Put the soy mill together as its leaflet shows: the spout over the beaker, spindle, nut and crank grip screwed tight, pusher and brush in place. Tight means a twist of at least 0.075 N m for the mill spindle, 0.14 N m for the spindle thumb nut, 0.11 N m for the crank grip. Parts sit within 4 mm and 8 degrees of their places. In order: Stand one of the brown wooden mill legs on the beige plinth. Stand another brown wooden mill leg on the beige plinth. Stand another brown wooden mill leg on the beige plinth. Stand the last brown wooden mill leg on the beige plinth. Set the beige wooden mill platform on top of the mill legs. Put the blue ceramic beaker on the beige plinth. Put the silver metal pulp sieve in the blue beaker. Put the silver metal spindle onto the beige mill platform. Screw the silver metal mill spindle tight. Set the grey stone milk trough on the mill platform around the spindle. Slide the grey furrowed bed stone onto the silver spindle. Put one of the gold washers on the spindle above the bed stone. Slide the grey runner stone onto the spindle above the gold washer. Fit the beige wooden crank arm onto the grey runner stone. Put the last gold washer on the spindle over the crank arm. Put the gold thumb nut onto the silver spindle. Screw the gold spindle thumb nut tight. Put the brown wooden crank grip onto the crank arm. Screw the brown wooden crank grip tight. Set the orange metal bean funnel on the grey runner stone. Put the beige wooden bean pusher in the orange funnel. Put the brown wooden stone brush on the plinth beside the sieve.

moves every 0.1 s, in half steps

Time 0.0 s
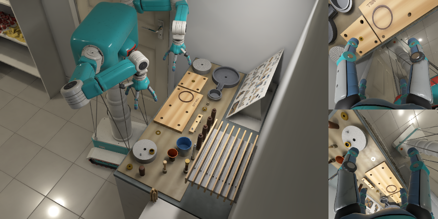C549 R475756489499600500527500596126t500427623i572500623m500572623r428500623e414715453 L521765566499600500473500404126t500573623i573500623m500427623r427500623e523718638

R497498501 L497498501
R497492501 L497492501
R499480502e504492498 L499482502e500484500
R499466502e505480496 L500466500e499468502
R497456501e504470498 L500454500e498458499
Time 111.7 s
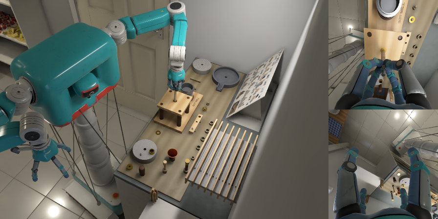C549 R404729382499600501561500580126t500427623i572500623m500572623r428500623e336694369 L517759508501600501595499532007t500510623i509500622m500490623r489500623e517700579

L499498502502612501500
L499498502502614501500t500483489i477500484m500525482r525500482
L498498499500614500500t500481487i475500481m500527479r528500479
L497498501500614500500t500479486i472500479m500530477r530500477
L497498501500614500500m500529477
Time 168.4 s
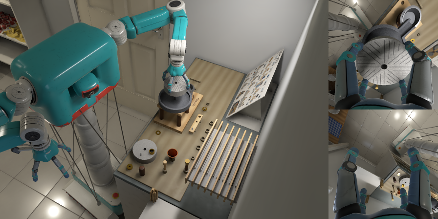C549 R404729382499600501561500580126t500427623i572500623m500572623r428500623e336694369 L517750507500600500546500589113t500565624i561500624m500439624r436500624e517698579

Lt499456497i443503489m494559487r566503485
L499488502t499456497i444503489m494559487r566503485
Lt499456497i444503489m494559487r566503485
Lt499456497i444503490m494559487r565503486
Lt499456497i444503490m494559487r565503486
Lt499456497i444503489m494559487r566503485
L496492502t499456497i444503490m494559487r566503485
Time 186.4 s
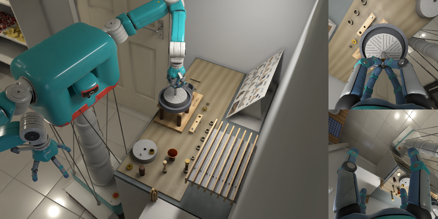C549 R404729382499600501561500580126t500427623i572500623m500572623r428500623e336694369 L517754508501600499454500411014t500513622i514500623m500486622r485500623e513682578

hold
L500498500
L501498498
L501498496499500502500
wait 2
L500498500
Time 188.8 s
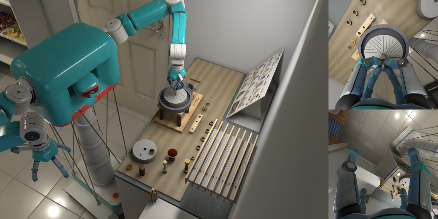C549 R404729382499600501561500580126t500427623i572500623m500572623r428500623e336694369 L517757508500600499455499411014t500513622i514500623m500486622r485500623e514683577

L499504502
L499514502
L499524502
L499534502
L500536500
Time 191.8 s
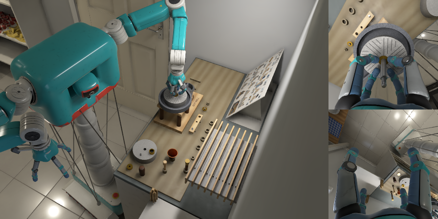C549 R404729382499600501561500580126t500427623i572500623m500572623r428500623e336694369 L518763507500600499454499411026t500521622i520500622m500481621r480500621e515686576

L495414487500504500500t500542504i545500504m500454504r456500504
L494422477503504499500t500545500i550500500m500449500r451500500
L493442464502506501500
L487466451500506500500t500516496e507482454
L485496439500504500500e512490438
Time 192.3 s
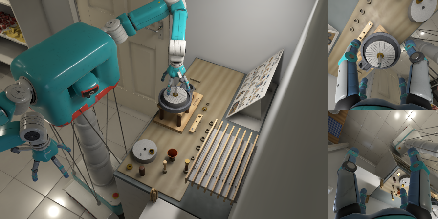C549 R404729382499600501561500580126t500427623i572500623m500572623r428500623e336694369 L516746499500600500450500414126t500569624i570500624m500430624r430500624e515680571

L482524430500506500500
L478544425500508500500
L476554424500508500500
L471558425500508500500
L463558429498508499500
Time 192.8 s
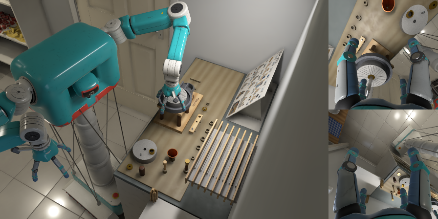C549 R404729382499600501561500580126t500427623i572500623m500572623r428500623e336694369 L510758478499600500444500417126t500573623i572500623m500428623r428500623e519685547

L457560435498510499500e498530417
L451560436498510499500
L446560440500508500500
L440558445500508500500
L437558450498508499500
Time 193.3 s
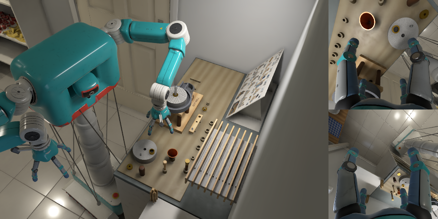C549 R404729382499600501561500580126t500427623i572500623m500572623r428500623e336694369 L496775461500600501437500422126t500573623i572500623m500428623r428500623e517695524

L436558452498506499500
L439562454499506502500
L446564461499506502500
L460560470498504499500
L475548483
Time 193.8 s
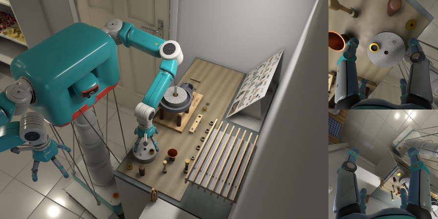C549 R404729382499600501561500580126t500427623i572500623m500572623r428500623e336694369 L481793449500600500433500426126t500573623i572500623m500428623r428500623e509708508

L487530494
L496512499
hold
hold
hold
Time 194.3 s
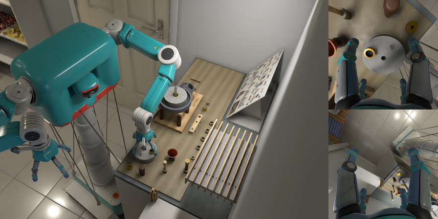C549 R404729382499600501561500580126t500427623i572500623m500572623r428500623e336694369 L480797448500600500433500426126t500573623i572500623m500428623r428500623e508711506

L499512502
L498528503
L498538503e493522493
L499540502t500496500i496500500m500504500r504500500e493524493
L499536502500502500500t500495500i495500500m500505500r505500500e493526496
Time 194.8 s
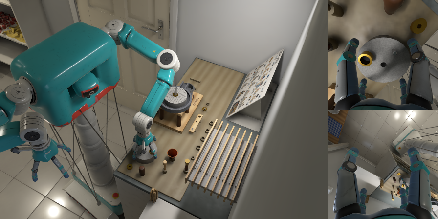C549 R404729382499600501561500580126t500427623i572500623m500572623r428500623e336694369 L479807449500600500433500426126t500570623i570500624m500430624r430500623e507716505

L499528502t500495500e495522497
L500514500t500496500i496500500m500504500r504500500e497510498
L499504502t500497500i496500500m500504500r504500500
Lt500497500i496500500m500504500r504500500
Lt500497500i496500500m500504500r501500500
Lt500495502i491500502m500509502r509500502
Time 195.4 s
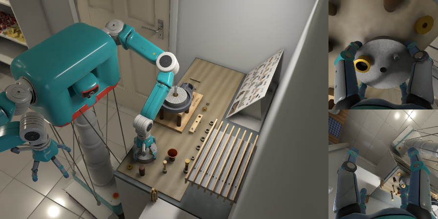C549 R404729382499600501561500580126t500427623i572500623m500572623r428500623e336694369 L479810449500600500432500426116t500565623i564500623m500436623r435500623e506719504

Lt500478503i466500501m500534501r535500501
Lt500462499i444500492m500556492r557500492
Lt500456496i438500486m500562486r563500486
L499494502500498500500
L499478502500494500500
L499456502500486500500i438500486
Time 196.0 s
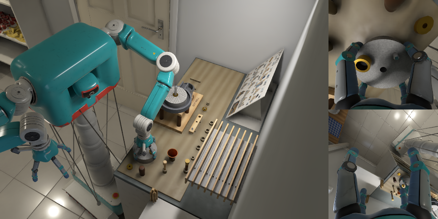C549 R404729382499600501561500580126t500427623i572500623m500572623r428500623e336694369 L480809449500600501434500425111t500562624i562500624m500438624r438500624e507718504

L498432499498476499500
L497416501500468500500
L497420501500464500500
L499430502498464499500
L501438503500464500500
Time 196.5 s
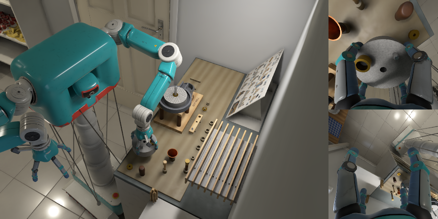C549 R404729382499600501561500580126t500427623i572500623m500572623r428500623e336694369 L480792449500600500459500409111t500563624i562500624m500438624r438500624e509707507

L501440503500464500500
L499444504500464500500
L500446507500466500500
L502448508500464500500
L503450509498464499500
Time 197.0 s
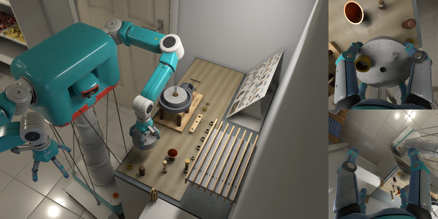C549 R404729382499600501561500580126t500427623i572500623m500572623r428500623e336694369 L480779450499600500493500400111t500563624i562500624m500438624r438500624e510699510

L505450511498464499500
L505452513500464500500
L507454514500466500500e503470517
L506456516500466500500e503472517
L508456517500464500500e504472519
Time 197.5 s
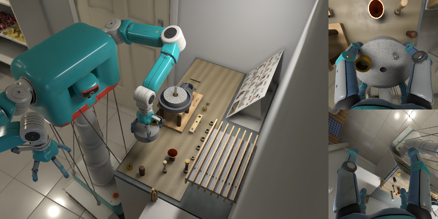C549 R404729382499600501561500580126t500427623i572500623m500572623r428500623e336694369 L483769453500600500527500404111t500563624i562500624m500438624r438500624e512691515

L507458519500464500500e503470521
L510460521500464500500e503474521
L510462521500464500500e503476524
L510462521500464500500e503476524
L512464522500464500500e502474526
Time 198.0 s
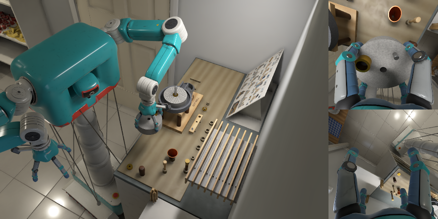C549 R404729382499600501561500580126t500427623i572500623m500572623r428500623e336694369 L486761458500600500559500419111t500563624i562500624m500438624r438500624e513685522

L513466523500466500500
L512468525500466500500
L512466525498464499500
L514470526500464500500
L514472529500464500500
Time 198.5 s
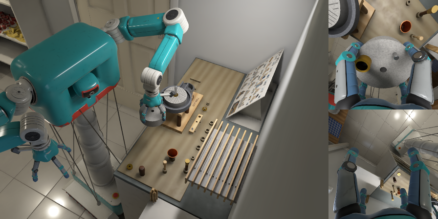C549 R404729382499600501561500580126t500427623i572500623m500572623r428500623e336694369 L490754465500600499583500444111t500563624i562500624m500438624r438500624e514680530

L514472529501464498500
L515472527501466498500
L514474529500466500500
L516474530500464500500
L515476532500464500500
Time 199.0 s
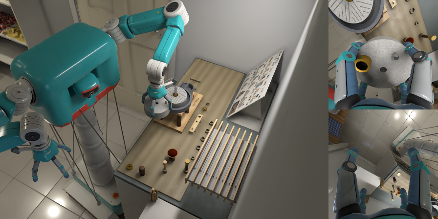C549 R404729382499600501561500580126t500427623i572500623m500572623r428500623e336694369 L495750473500600500597500475111t500563624i562500624m500438624r438500624e515676539

L516478533500464500500
L518478531500464500500
L516478533500466500500
L518478534500466500500e495486535
L518476534500464500500e494486537
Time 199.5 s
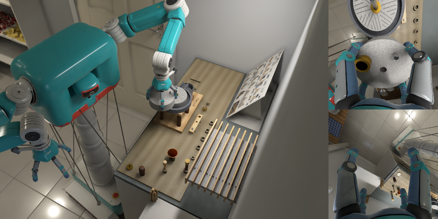C549 R404729382499600501561500580126t500427623i572500623m500572623r428500623e336694369 L501747481500600500600500509111t500563624i562500624m500438624r438500624e515673550

L518476534500464500500e493490539
L519478537501464498500t500458496m499562486e494492542
L520476538501464498500e494492542
L522476539500466500500e493494543
L523476542500466500500e490496547
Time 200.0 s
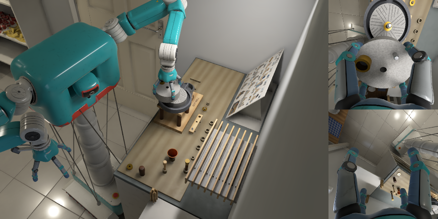C549 R404729382499600501561500580126t500427623i572500623m500572623r428500623e336694369 L507743491500600500590500543111t500563624i562500624m500438624r438500624e513672561

L523476544500464500500e489498548
L526478547500464500500e488500550
L529484551500466500500e487504552
L530490552501468498500e488506550
L524502540501476498500e493508536
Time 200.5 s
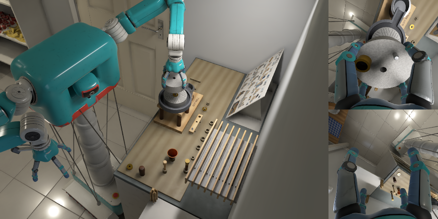C549 R404728382499600501561500580126t500427623i572500623m500572623r428500623e336694369 L515741504500600500571500570111t500563624i562500624m500438624r438500624e510673575

L512512525500486500500e497510519
L502508511e499506509
Le499500502
hold
hold
hold
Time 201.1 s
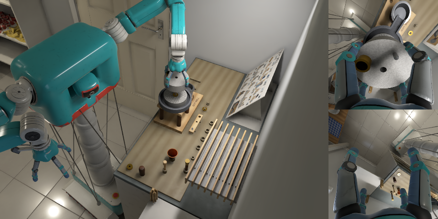C549 R404729382499600501561500580126t500427623i572500623m500572623r428500623e336694369 L517744508500600500567500574111t500563624i562500624m500438624r438500624e510674578

hold
L496488499
hold
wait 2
L497492501
L497494501498500499500
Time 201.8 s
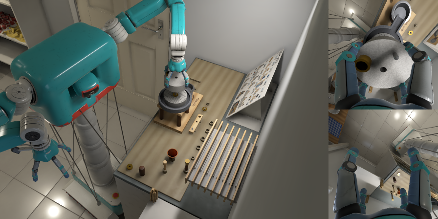C549 R404729382499600501561500580126t500427623i572500623m500572623r428500623e336694369 L517744508500600500567500574111t500563624i562500624m500438624r438500624e510674578

L496496502
L496498502i438499485m499563485r562499485
L497498501
L496500499
L497500501
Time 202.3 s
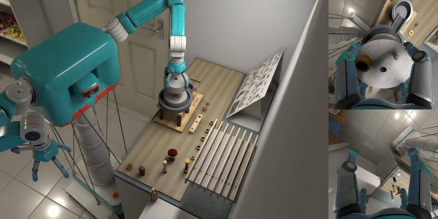C549 R404729382499600501561500580126t500427623i572500623m500572623r428500623e336694369 L517747508500600500567500574111t500563624i562500624m500438624r438500624e510675578

L496500502
L497500501
L497500501
L497500501
L497500501
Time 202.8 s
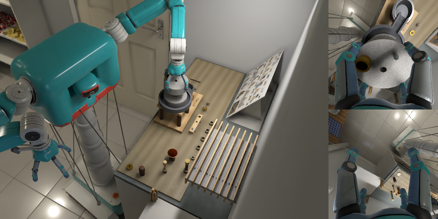C549 R404729382499600501561500580126t500427623i572500623m500572623r428500623e336694369 L517750508500600500567500574111t500563624i562500624m500438624r438500624e511676577

L496500502
L496500502
L496498502
hold
hold
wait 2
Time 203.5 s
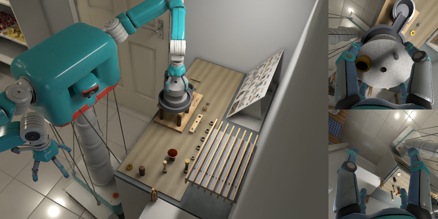C549 R404729382499600501561500580126t500427623i572500623m500572623r428500623e336694369 L517751508500600500567500574111t500563624i562500624m500438624r438500624e511677577

L497500501
L497510501
L496520502
L496526502
L497526501
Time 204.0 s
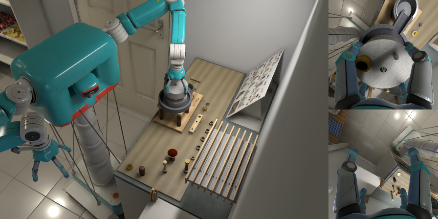C549 R404729382499600501561500580126t500427623i572500623m500572623r428500623e336694369 L517758508500600500567500574111t500563624i562500624m500438624r438500624e513679575

L496524502
L496516502e503504495
L496506502e502500494
L496496499e501498498
Le500500500
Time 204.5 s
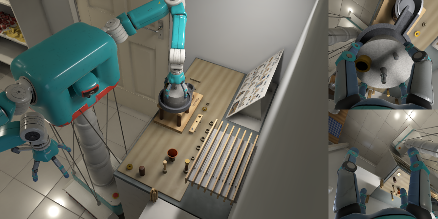C549 R404728382499600501561500580126t500427623i572500623m500572623r428500623e336694369 L517763508500600500567500574111t500563624i562500624m500438624r438500624e514680574

hold
hold
L497490501
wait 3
L497498501t500464498i445499491m499555491r554499491
Lt500485501i476500501m499524501r524500501
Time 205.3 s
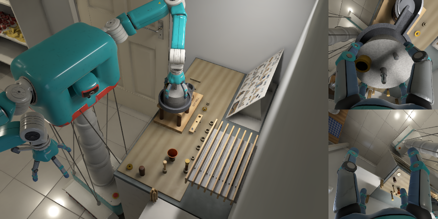C549 R404728382499600501561500580126t500427623i572500623m500572623r428500623e336694369 L517763507500600500567500574112t500563624i562500624m500438624r438500624e514680574

L496500502t500501500i501500500m500499500r499500500
Lt500502500i502500500m500498500r498500500
Lt500502500i503500500m500497500r497500500
Lt500503501i503500501m500497501r497500501
Lt500508500i506500500m500494500r494500500
Lt500508499i506500500m500494500
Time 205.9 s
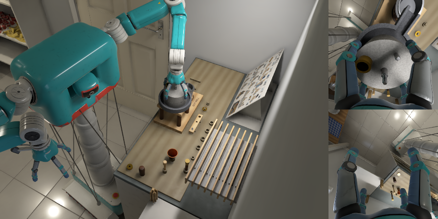C549 R404729382499600501561500580126t500427623i572500623m500572623r428500623e336694369 L517764508500600500567500574124t500570624i568500624m500432624r431500624e514681574

Lt500504499
hold
Lt500499501i501500500m500499500r499500500
hold
Lt500499500
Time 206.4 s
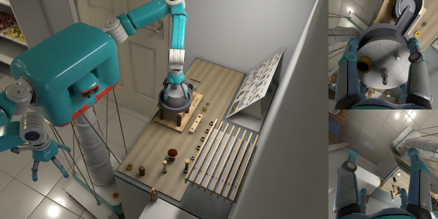C549 R404729382499600501561500580126t500427623i572500623m500572623r428500623e336694369 L517764508500600500567500574126t500573624i573500624m500427624r427500623e514681574

L499482502
L499462502
L500436500
L501416498t500497500i497500500m500503500r503500500
L509406494t500489500i489500500m500511500r511500500
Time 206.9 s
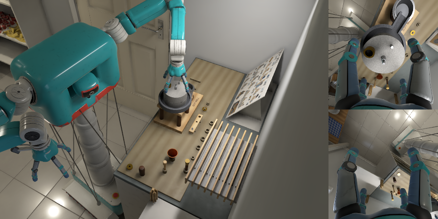C549 R404729382499600501561500580126t500427623i572500623m500572623r428500623e336694369 L517748507501600500567500574126t500571623i571500624m500429624r429500624e512677577

L521406487t500488500i489500499m500511499r511500499
L534418477500506500500t500489500i490500499m500510499r510500499
L548436467500516500500t500493500i490500499m500509499r510500499e502480465
L556458463500526500500t500494500i489500500m500511500r512500500
L556478463500532500500i488500500m500512500r512500500
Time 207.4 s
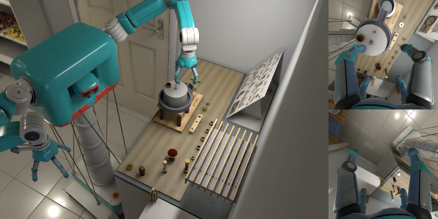C549 R404729382499600501561500580126t500427623i572500623m500572623r428500623e336694369 L529731499500600499577501564096t500556623i553500623m500446623r447500623e511672571

L555494465500534500500t500495500i488500500m500512500r512500500
L553506468501534498500t500494500i488500500m500512500r512500500
L548522467501534498500t500492500i488500500m500512500r512500500
L546540468501534498500t500491500i490500500m500510500r506500500
L542562473498528499500t500491500i495500500m500505500r505500500
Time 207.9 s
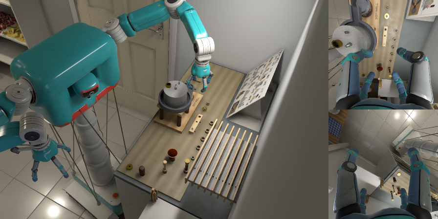C549 R404729382499600501561500580126t500427623i572500623m500572623r428500623e336694369 L543738490500600500593500536070t500545623i537500623m500463623r462500623e516677558

L536580479498518499500t500491500i496500500m500504500r504500500
L523592487t500498499i496500499m500504499
L513598492501502498500t500488498i481500495m500520495r519500495e514540476
L505600496t500495500i499500500m500501500r501500500e512540479
L501600498498500499500t500487498i487500496m500514496r515500496e511544483
